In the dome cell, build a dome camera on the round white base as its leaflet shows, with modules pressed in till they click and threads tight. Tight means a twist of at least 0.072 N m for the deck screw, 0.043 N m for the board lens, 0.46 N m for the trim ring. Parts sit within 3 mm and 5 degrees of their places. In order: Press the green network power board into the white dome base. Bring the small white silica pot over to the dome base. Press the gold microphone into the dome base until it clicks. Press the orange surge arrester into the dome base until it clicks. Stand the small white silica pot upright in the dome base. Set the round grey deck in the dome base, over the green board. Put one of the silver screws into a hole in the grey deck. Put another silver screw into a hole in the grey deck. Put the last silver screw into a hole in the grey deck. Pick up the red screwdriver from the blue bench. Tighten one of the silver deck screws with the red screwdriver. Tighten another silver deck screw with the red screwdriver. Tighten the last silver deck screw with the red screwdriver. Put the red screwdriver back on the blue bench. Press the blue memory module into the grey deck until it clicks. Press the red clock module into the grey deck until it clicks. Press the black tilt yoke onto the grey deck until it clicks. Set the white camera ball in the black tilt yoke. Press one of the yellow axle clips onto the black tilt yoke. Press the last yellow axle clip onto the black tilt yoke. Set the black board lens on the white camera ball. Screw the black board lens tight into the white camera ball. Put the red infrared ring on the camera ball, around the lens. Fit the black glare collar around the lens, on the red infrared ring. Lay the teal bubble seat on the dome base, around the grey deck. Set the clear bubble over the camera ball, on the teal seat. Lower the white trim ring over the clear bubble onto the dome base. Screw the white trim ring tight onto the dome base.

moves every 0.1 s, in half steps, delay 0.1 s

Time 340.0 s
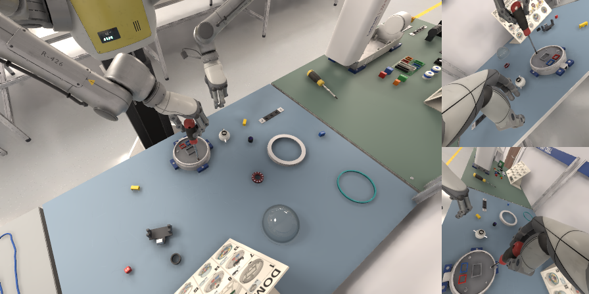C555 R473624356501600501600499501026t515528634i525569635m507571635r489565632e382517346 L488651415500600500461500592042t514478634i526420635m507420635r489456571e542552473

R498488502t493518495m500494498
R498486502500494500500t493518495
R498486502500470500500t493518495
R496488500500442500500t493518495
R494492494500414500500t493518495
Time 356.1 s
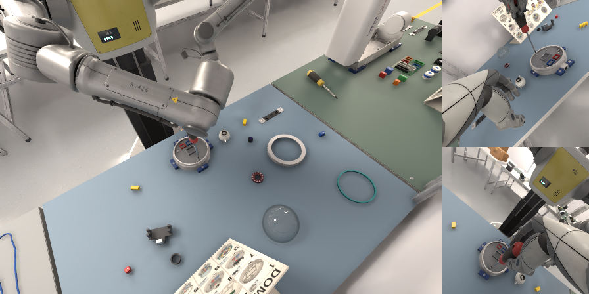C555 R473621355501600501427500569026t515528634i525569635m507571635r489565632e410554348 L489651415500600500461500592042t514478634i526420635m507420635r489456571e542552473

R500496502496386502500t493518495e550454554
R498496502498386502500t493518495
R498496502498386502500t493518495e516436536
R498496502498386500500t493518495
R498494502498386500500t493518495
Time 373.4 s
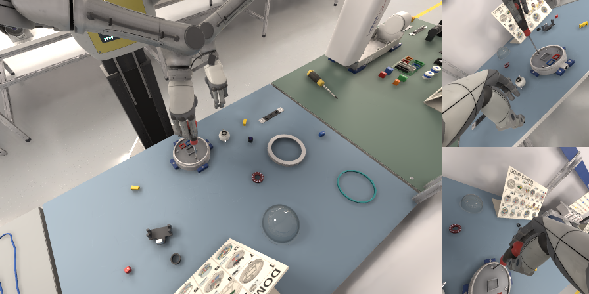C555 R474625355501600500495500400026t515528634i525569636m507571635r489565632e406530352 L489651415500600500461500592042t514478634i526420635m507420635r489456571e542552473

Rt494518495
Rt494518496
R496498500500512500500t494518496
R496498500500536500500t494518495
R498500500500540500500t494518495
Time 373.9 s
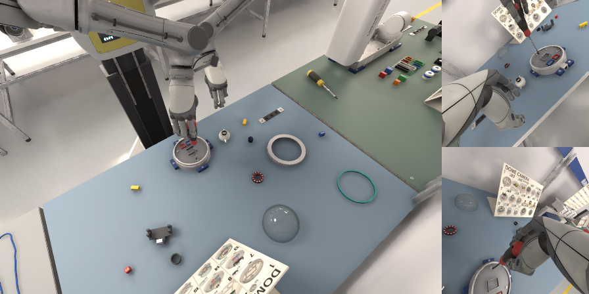C555 R473625355500600499489499401026t515528634i525569636m507571635r489565632e407530353 L488651415500600500461500592042t514478634i526420635m507420635r489456571e542552473

Rt494518495
Rt494518495
R494500502500500500500t494518495
Rt494518495
R498500500500512500500t494518495
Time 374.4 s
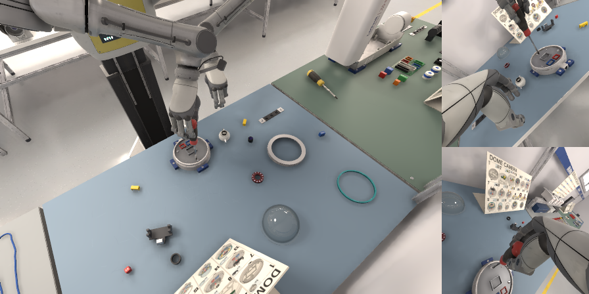C555 R473625355500600499471499404026t515528634i525569636m507571635r489565632e410532354 L488651415500600500461500592042t514478634i526420635m507420635r489456571e542552473

R498500500500534500500t494518495
R498500500500540500500t494518495
Rt494518495
Rt494518495
Rt494518495
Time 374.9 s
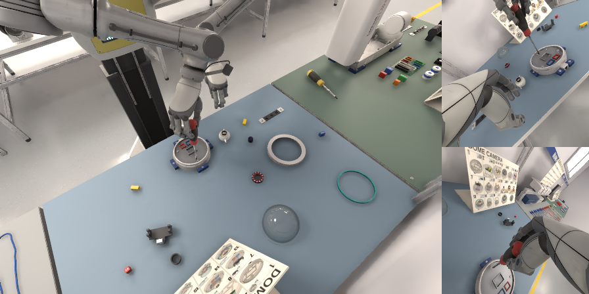C555 R474625355499600499452499412026t515528634i525569636m507571635r489565632e413535356 L489651415500600500461500592042t514478634i526420635m507420635r489456571e542552473

R496498500500500498500t494518495
Rt494518495
Rt494518495
R498500500500512500500t494518495
R496500500500536500500t494518495
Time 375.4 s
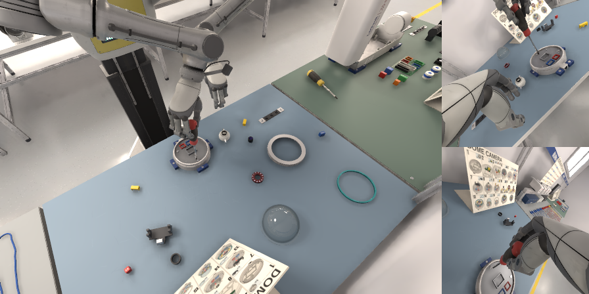C555 R473625355500600499452499412026t515528634i525569636m507571635r489565632e413535355 L489651415500600500461500592042t514478634i526420635m507420635r489456571e542552473

R496498500500538500500t494518495
R498500500500522500500t494518495i498489496
Rt494518495
R494498502t494518495
Rt494518495
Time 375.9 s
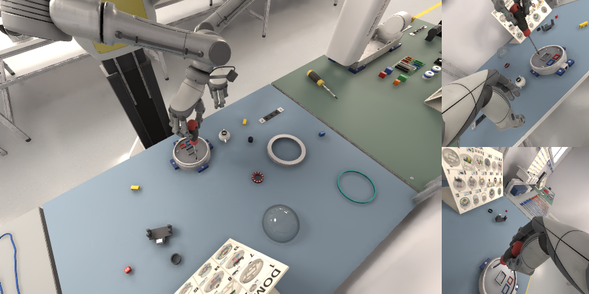C555 R474625355499600499434499424026t515528634i525569635m507571635r489565632e416538357 L489651415500600500461500592042t514478634i526420635m507420635r489456571e542552473

Rt494518495
Rt494518495
R498500500500506500500t494518495
R498500500500542500500t494518495
R496498500500574498500t494518495
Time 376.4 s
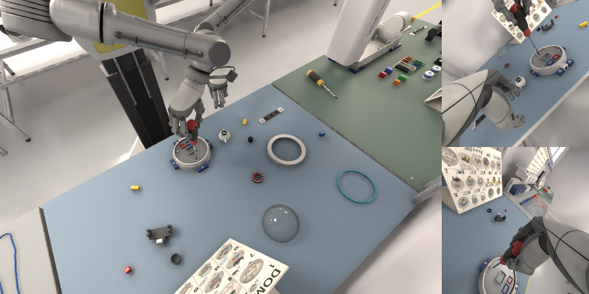C555 R473625355499600499431499428026t515528634i525569635m507571635r489565632e416538357 L488651415500600500461500592042t514478634i526420635m507420635r489456571e542552473

R496500500500560498500t494518495
Rt494518495
R496498500t494518495
Rt494518495i499490497
R496498500500506500500t494518495e508504506
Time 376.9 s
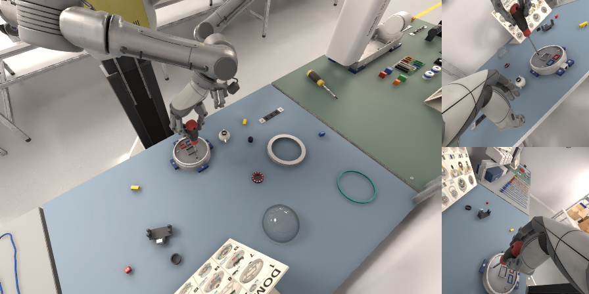C555 R473625355500600500411500454026t515528634i525569635m507571635r489565632e418544357 L488651415500600500461500592042t514478634i526420635m507420635r489456571e542552473

R496500500500542500500t494518495e516512512
R496500500500574500500t494518495e516522512
R496498500500558500500t494518495
R496498500502524500500t494518495
Rt494518495
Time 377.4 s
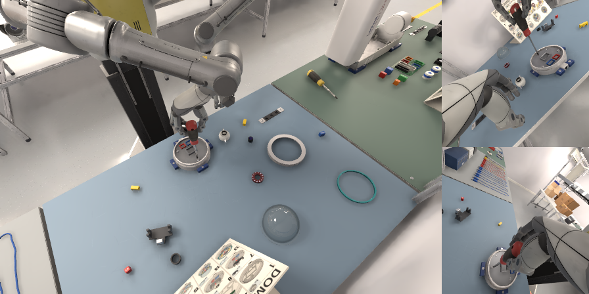C555 R473625355499600500400499490026t515528634i525569635m507571635r489565632e420546359 L489651415500600500461500592042t514478634i526420635m507420635r489456571e542552473

Rt494518495
Rt494518495m499495498
Rt494518495
R498500500498522498500t494518495
R496500500498564498500t494518495
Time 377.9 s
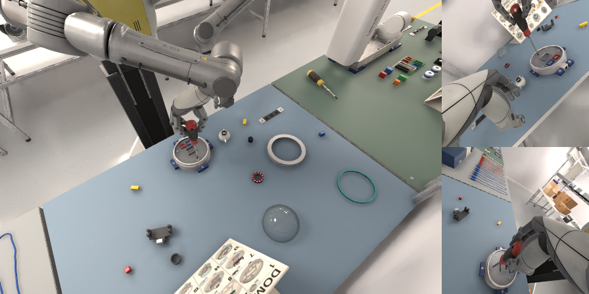C555 R473625355499600500400499492026t515528634i525569635m506571635r489565632e420547358 L489651415500600500461500592042t514478634i526420635m507420635r489456571e542552473

R494498500500572500500t494518495
R494500498502540500500t494518495
Rt494518495
Rt494518495
Rt494518495
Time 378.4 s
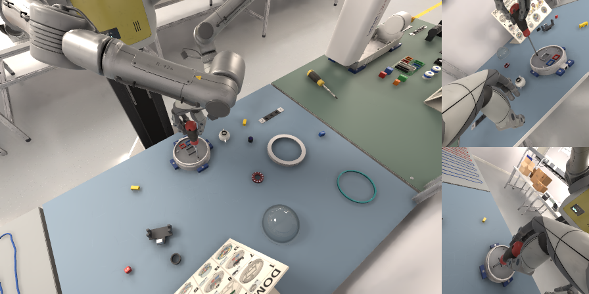C555 R473625354499600500404499529026t515528634i525569635m506571635r489565632e419552356 L488651415500600500461500592042t514478634i526420635m507420635r489456571e542552473

R496498502500514500500t494518495
R496498500500536500500t494518495
R494500498500538500500t494518495
R494500498500522498500t494518495
R496498502t494518495
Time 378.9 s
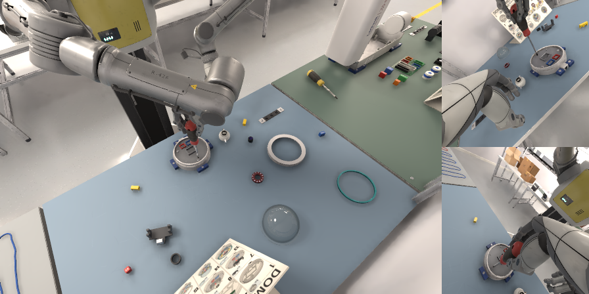C555 R473625354499600500412499547026t515528634i525569635m506571635r489565632e417554354 L489651415500600500461500592042t514478634i526420635m507420635r489456571e542552473

R496498504500500500500t494518495
Rt494518495i498489497
Rt494518495
Rt494518495
R496500500500504498500t494518495
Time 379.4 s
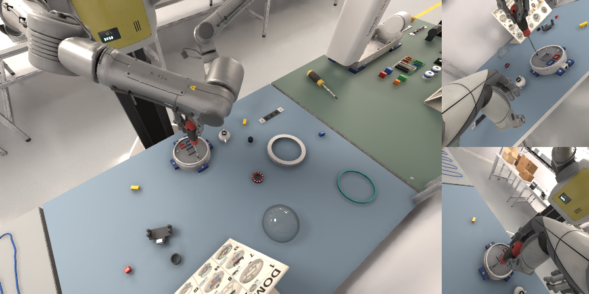C555 R473625355499600501412499548026t515528634i525569635m506571635r489565632e417554354 L489651415500600500461500592042t514478634i526420635m507420635r489456571e542552473

R496500502500522498500t494518495
R496498502500540500500t494518495e492512490
R496498500500532500500t493518495m501495499
Rt493518495
Rt493518495
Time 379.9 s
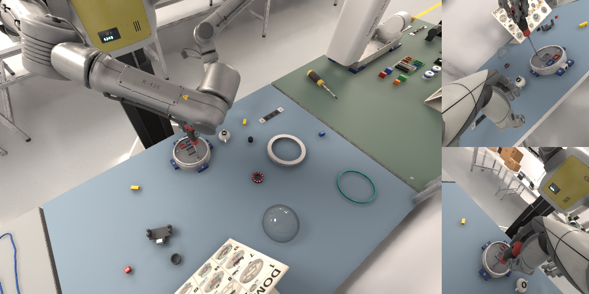C555 R473625355499600500424499565026t515528634i525570635m507571635r489565632e414555352 L488651415500600500461500592042t514478634i526420635m507420635r489456571e542552473

Rt493518495
Rt493518494
Rt493518494
R494500500t493518494
Rt493518495
R496500500t493518495
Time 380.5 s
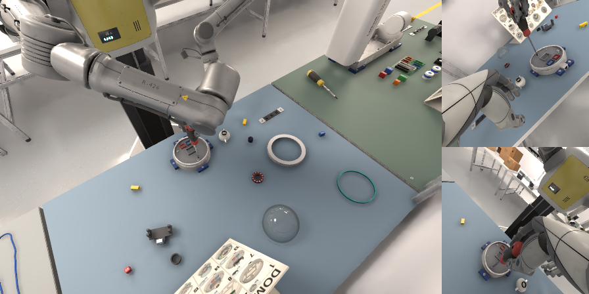C555 R473625355499600501424499565026t515528634i525569635m507571635r489565632e414555351 L489651415500600500461500592042t514478634i526420635m507420635r489456571e542552473

Rt493518495
Rt493518495
Rt493519495
R496500502500514498500t493519495
R496500502500536498500t493519495
R494500500500540500500t493519495
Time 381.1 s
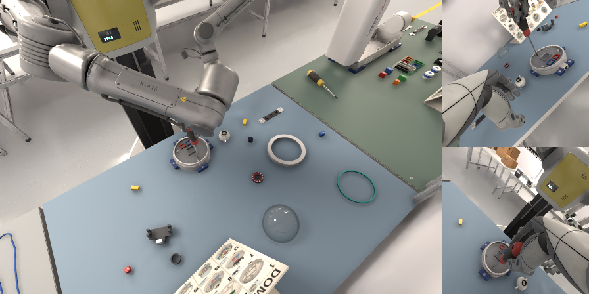C555 R473625355500600501429500570026t515528634i525569635m507571635r489565632e413555351 L489651415500600500461500592042t514478634i526420635m507420635r489456571e542552473

R494500500500522500500t493519495
Rt493519495
Rt493519495
Rt493519495
R496500500500512498500t493519495
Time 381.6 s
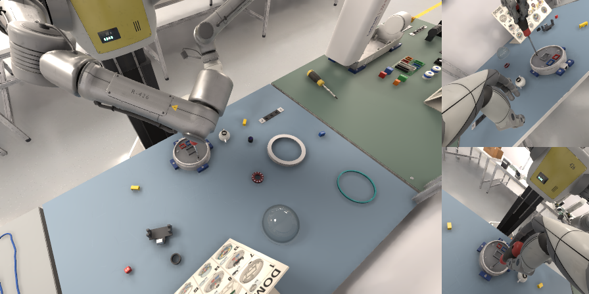C555 R472625355499600501439499579026t515528634i525569635m507571635r489565632e410556348 L489651415500600500461500592042t514478634i526420635m507420635r489456571e542552473

R496500500500536498500t494519495
R494500500500540500500t494519495
R494500500500522500500t494519495
Rt494519495
Rt494519495
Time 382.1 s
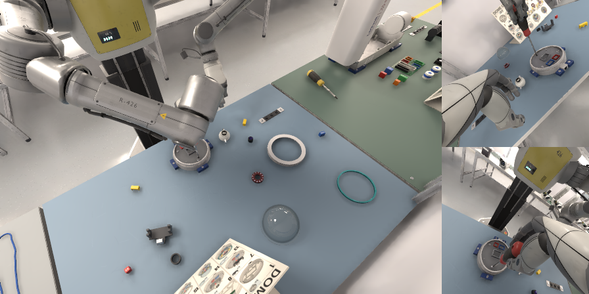C555 R472625355500600501457499590026t515528634i525569635m507571635r489565632e406556345 L488651415500600500461500592042t514478634i526420635m507420635r489456571e542552473

Rt494519495
R496500500500512498500t494519495
R496500500500536498500t494519495
R494500500500540500500t494519495
R496500500500522500500t494519495
